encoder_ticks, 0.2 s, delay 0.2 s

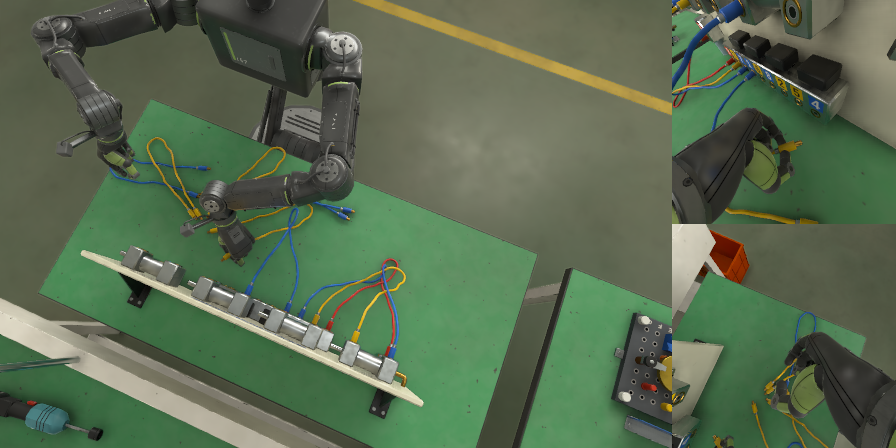R joints 101 40 -79 101 -94 103 -18, 513 -155 1082, 33 52 -79, -3 -83 -56, 14, tips 17 26 106, 17 67 108, 7 43 74, -10 40 66, -22 39 59. L joints 92 22 -104 89 -121 87 -35, 581 109 903, 25 -25 -94, -40 -91 14, 1, tips 18 -35 106, 19 -56 107, 7 -45 62, -10 -42 56, -22 -42 51. Torso joints 400. Base. Camera 653 462 2110, -22 -9 -97, -39 92 0
3194,2504,1145,3198,981,3219,1845,14,17,26,106,17,67,108,7,43,74,-10,40,66,-22,39,59,3095,2301,862,3059,674,3034,1646,1,18,-35,106,19,-56,107,7,-45,62,-10,-42,56,-22,-42,51,400,0,0,2048

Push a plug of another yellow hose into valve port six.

3194,2503,1145,3197,980,3219,1845,14,17,26,106,17,67,108,7,43,74,-10,40,67,-21,40,59,3096,2325,779,3100,566,3187,1848,0,21,-57,91,24,-35,92,7,-45,62,-10,-44,56,-22,-42,51,400,0,0,2048
